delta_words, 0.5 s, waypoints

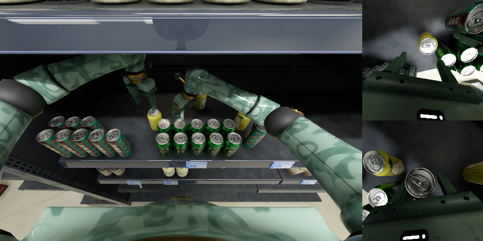R -10 417 430, -31 91 26, 65 0 76, 71. L -151 349 386, 0 100 0, 87 0 -50, 79. Base. Head 0 50. Camera 526, 0 77 64, 100 0 0

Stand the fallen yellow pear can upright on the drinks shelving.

R right 6 up 40 near 1 tipaway 0 L right 0 B500500500 E499500
